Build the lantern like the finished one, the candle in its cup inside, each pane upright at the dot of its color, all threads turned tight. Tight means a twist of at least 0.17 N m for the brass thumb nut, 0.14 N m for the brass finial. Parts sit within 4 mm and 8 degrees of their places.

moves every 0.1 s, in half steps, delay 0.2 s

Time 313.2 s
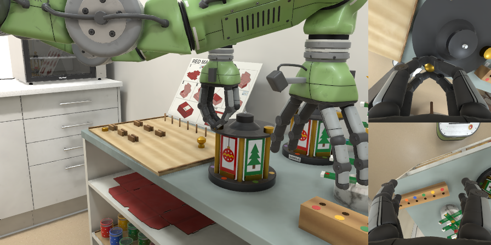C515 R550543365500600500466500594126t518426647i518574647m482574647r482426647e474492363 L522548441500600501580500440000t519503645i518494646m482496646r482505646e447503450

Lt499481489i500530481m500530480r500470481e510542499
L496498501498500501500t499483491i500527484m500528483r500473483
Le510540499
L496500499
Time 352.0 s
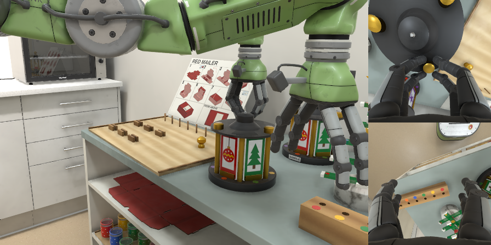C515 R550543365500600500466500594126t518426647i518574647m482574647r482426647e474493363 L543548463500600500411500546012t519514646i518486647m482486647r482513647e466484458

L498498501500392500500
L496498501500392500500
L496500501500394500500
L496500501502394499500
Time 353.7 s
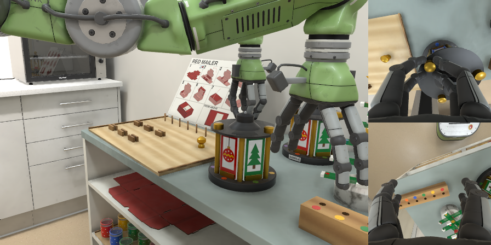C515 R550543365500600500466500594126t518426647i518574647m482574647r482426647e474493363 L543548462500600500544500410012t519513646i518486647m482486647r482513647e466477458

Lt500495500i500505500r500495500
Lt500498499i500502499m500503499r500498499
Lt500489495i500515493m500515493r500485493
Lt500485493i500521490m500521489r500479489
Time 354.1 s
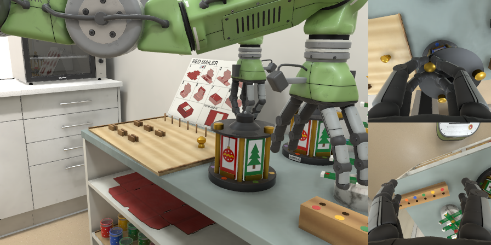C515 R550543365500600500466500594126t518426647i518574647m482574647r482426647e474493363 L543548463500600500544500410000t519508647i518492647m482493648r482507647e466477458

L496498501500524500500
L496498499500568500500t499485492i500522488m500523487r500476487
L496498499500598500500t499482490i500526485m500527484r500473484
L496500499499608498500t499480488i500529481m500530481r500470481
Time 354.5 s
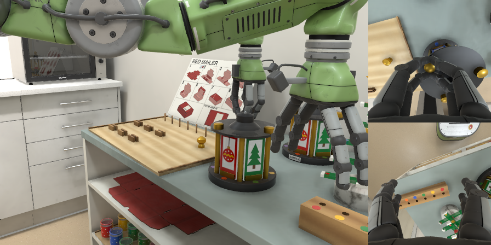C515 R550543365500600500466500594126t518426647i518574647m482574647r482426647e474493363 L543548463500600500537500407000t519505646i518494646m482495647r482505647e466477458

L496500499499610498500t500478487i500532479m500533478r500467478
L496498499500610500500t500476484i500535475m500536474r500464474
L496498499500610500500t500475484i500537474m500537473r500463473
L496498501500610500500
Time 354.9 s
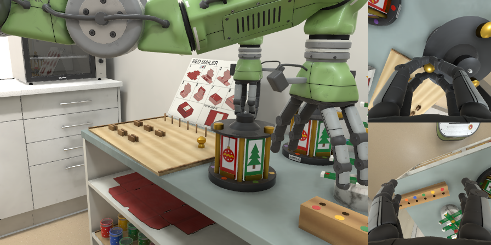C515 R550543365500600500466500594126t518426647i518574647m482574647r482426647e474493363 L543548463500600500453500412000t519504646i518494646m482495646r482505646e465480458

L496498501500610500500
L496498501500610500500
L496500501500610500500
L496500501500610500500
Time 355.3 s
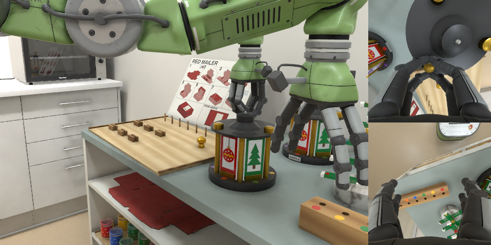C515 R550543365500600500466500594126t518426647i518574647m482574647r482426647e474493363 L543548462500600500403500476000t519504646i518494646m482495646r482505646e465483458

L496498501500610500500
L498498501500610500500
L497498499500610500500
L496498499500610500500
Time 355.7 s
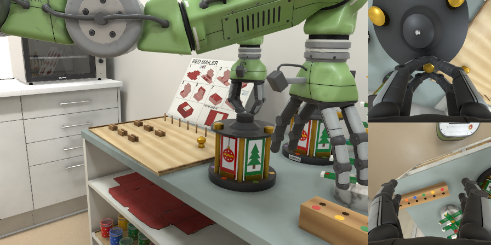C515 R550543365500600500466500594126t518426647i518574647m482574647r482426647e474493363 L543548463500600500416500555000t519504646i518494646m482496646r482505646e465487458

L496498499500610500500
L496498499500610500500
L496498499500610500500
L496498499500610500500
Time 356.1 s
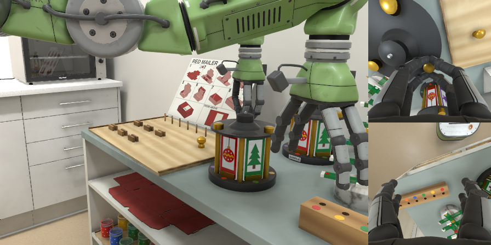C515 R551543365500600500466500594126t518426647i518574647m482574647r482426647e474493363 L543548463500600500473500596000t519504646i518495646m482496646r482505646e466490458

L496498499500610500500
L496498499500610500500
L494498500500610500500
L496498501500610500500
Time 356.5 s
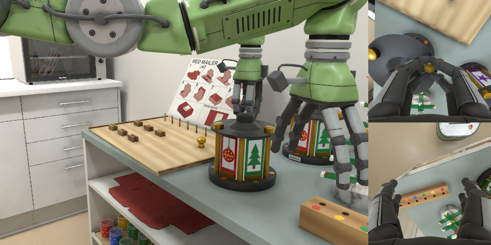C515 R550543365500600500466500594126t518426647i518574647m482574647r482426647e474493363 L543548462500600500562500579000t519504646i518495646m482496646r482505646e466493458

L496498501500610500500
L496498501500610500500
L496498501500608500500
L498498501499610498500
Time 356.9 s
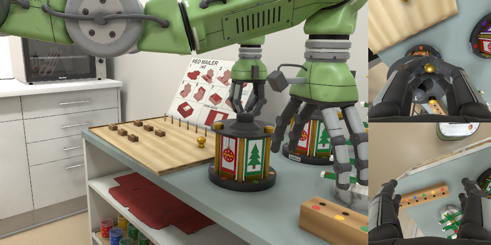C515 R550543365500600500466500594126t518426647i518574647m482574647r482426647e474493363 L543548462500600500600500508000t519504646i518495646m482496646r482505646e467495458

L498498501499586498500
L498498501500540500500
L498498501500510500500t499478486i500534477m500534476r500465476
Lt499483490i500527484m500528483r500472483
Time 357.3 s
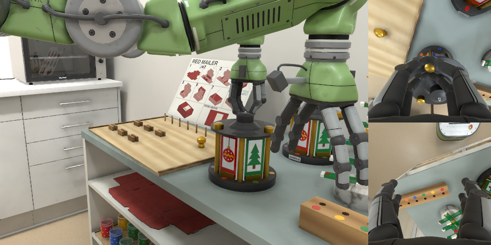C515 R550543365500600500466500594126t518426647i518574647m482574647r482426647e474493363 L543548463500600500582500443000t519504646i518495646m482496646r482505646e467498458

hold
L496498499500494500500t500485491i500524485m500525485r500475485
L496498499500482500500t500494496i500512493m500512493r500488493
L498500501500456500500t500505500i500497499m500497499r500503499
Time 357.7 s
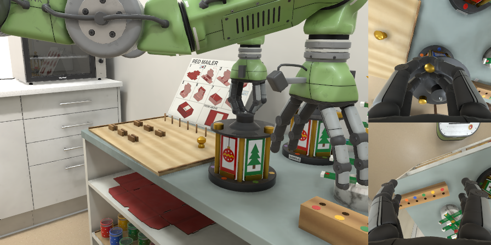C515 R550543365500600500466500594126t518426647i518574647m482574647r482426647e474493363 L543548463500600500582500442000t519504646i518494646m482495646r482505646e467498458

L498498501500422500500t499509501i500491501m500491500r500509500
L498498501500400500500i500492501
L496498501500394500500
L496498501500392500500
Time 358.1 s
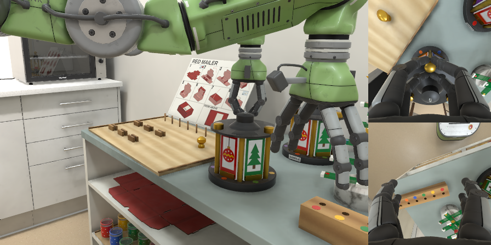C515 R550543365500600500466500594126t518426647i518574647m482574647r482426647e474493363 L543548463500600500598500482005t519511646i518490646m482491646r482510646e467497458

L496500501500392500500
L498498501500392500500
L498498501500394500500
L496498501502394499500
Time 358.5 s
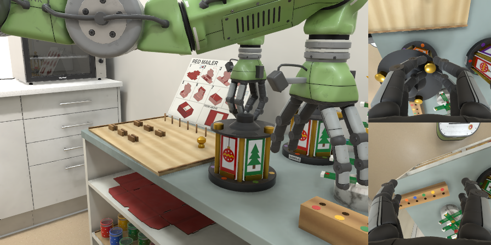C515 R550543365500600500466500594126t518426647i518574647m482574647r482426647e474493363 L543548463500600500581500559012t518514647i518486647m482486647r482514646e466493458

L496500501500392500500
L497498499500392500500
L498498501500392500500e504488501
L498498501500392500500
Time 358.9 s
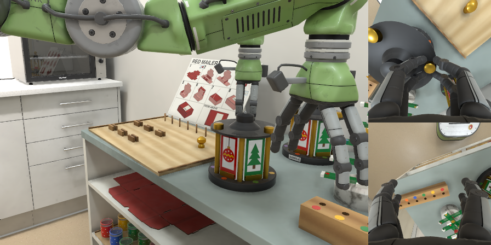C515 R550543365500600500466500594126t518426647i518574647m482574647r482426647e474493363 L543548463500600500513500599012t518514647i518486647m482486647r482514646e466490458

L496498501500392500500
L496498501500392500500
L498498501500392500500
L498498501500392500500
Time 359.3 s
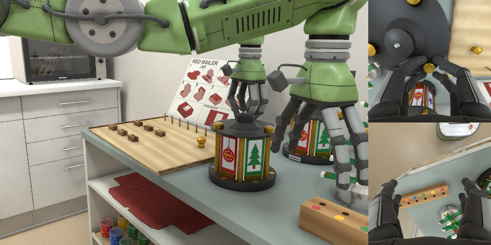C515 R550543365500600500466500594126t518426647i518574647m482574647r482426647e474493363 L543548463499600500437500577012t518514647i518486647m482486647r482514646e466487458

L496498501500394500500
L496498501500394500500
L498498501500392500500
L498498501502392499500
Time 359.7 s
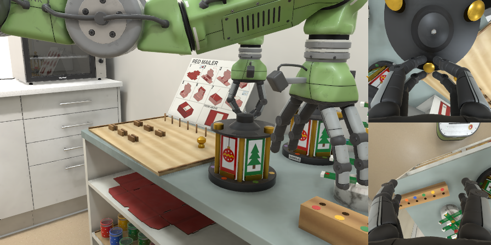C515 R550543365500600500466500594126t518426647i518574647m482574647r482426647e474493363 L543548463499600500400499508012t518514647i518486647m482486647r482514646e466483458

L496500501502392499500
L496498499499392498500
L496498501499394498500
L496498501500394500500
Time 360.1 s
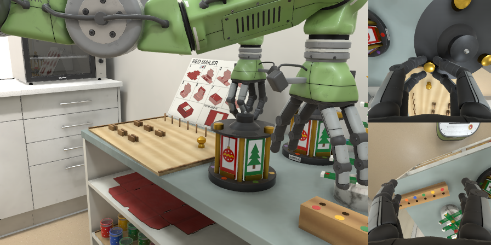C515 R550543365500600500466500594126t518426647i518574647m482574647r482426647e474493363 L543548463500600500426500433012t518514647i518486647m482486647r482514646e466478458

L498498501500392500500
L498500501500392500500
L498498501500392500500
L496498501500416500500
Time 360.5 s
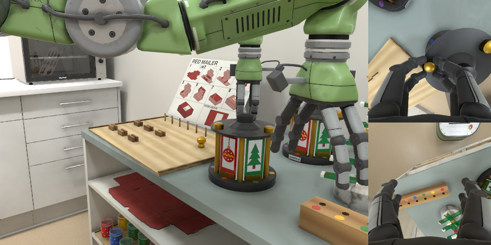C515 R550543365500600500466500594126t518426647i518574647m482574647r482426647e474493363 L543548463500600500498500400012t518514647i518486647m482486647r482514646e466477458

L496498499500460500500
hold
L498498501
hold
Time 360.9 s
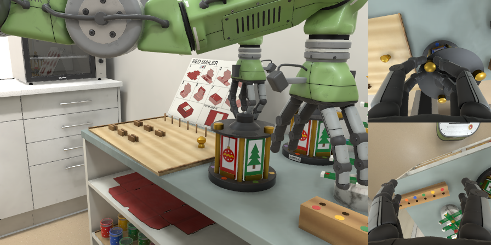C515 R550543365500600500466500594126t518426647i518574647m482574647r482426647e474493363 L543548462500600500545500411012t518514647i518486647m482486647r482514646e466477458

hold
Lt500495500i500505500m500505500r500495500
hold
Lt500495500i500505500m500505500r500495500
Lt500495500i500505500m500505500r500495500
Lt500499500i500505500m500505500r500495500
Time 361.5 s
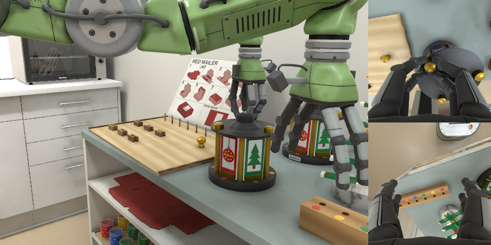C515 R550543365500600500466500594126t518426647i518574647m482574647r482426647e474493363 L543548463500600500545500410005t518510647i518489647m482489647r482511647e466477458

Li500505500m500505500r500495500
Lt500490495i500512494m500512494r500488494
Lt500484492i500519489m500519489r500481489
L496498499500524500500t500483492i500520488m500521488r500480488
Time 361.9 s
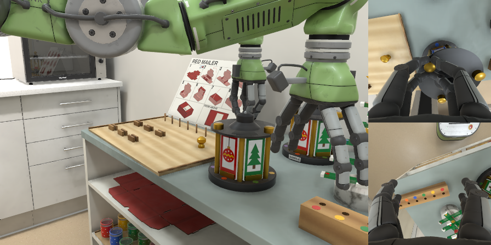C515 R550543365500600500466500594126t518426647i518574647m482574647r482426647e474493363 L543548463500600500544500410000t518509647i518493647m482493647r482507647e466477458

L496498499500568500500t500482491i500523486m500523486r500477486
L496498499499600498500t500481490i500526484m500526484r500474484
L496498499499610498500t500479488i500530481m500529481r500470481
L496498501500610500500t500477486i500533477m500532478r500467478
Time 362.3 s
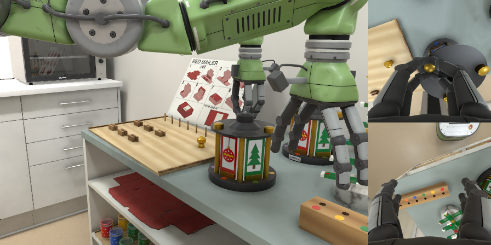C515 R551543365500600500466500594126t518426647i518574647m482574647r482426647e474493363 L543548463500600500523500403000t519505646i518495646m482495646r482506646e466478458

L496498501500610500500t500475484i500536474m500535475r500465475
L496498501500610500500m500535474
L496498501500610500500
L496498501500610500500
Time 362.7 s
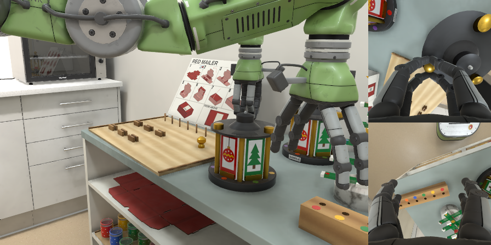C515 R550543365500600500466500594126t518426647i518574647m482574647r482426647e474493363 L543548463500600500452500412000t519504646i518495646m482495646r482505646e466481458

L496498501500608500500m500535475
L496498501500608500500
L496498501500610500500
L496498501500610500500
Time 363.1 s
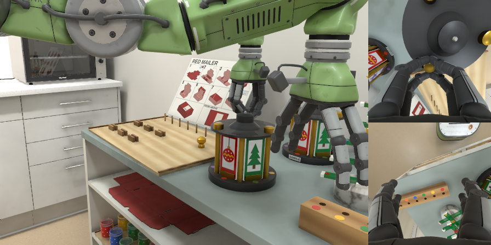C515 R550543365500600500466500594126t518426647i518574647m482574647r482426647e474493363 L543548463500600500401500485000t519504646i518495646m482496645r482505645e466484458

L496498501498610501500
L496498501498610501500
L496498499500610500500
L496498499500610500500
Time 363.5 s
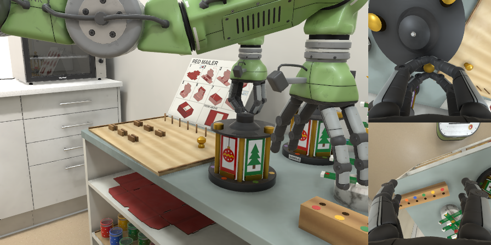C515 R550543365500600500466500594126t518426647i518574647m482574647r482426647e474493363 L543548463500600500422500563000t519504646i518495646m482496645r482505645e466487458

L496498499500610500500
L496498499499610498500
L496498499500610500500
L496498499500610500500
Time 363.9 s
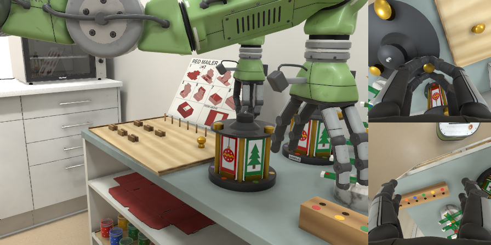C515 R551543365500600500466500594126t518426647i518574647m482574647r482426647e474493363 L543548463499600500494500600000t519504646i518495646m482496645r482505645e466490458

L496498499500610500500
L494498502500610500500
L496498501500610500500
L496498501500610500500
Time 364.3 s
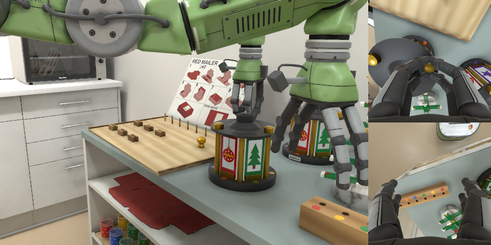C515 R550543365500600500466500594126t518426647i518574647m482574647r482426647e474493363 L543548463500600500569500572000t519504646i518495646m482496645r482505646e466493458

L494498502500610500500
L494498502500610500500
L496498501500610500500
L498498501500584500500
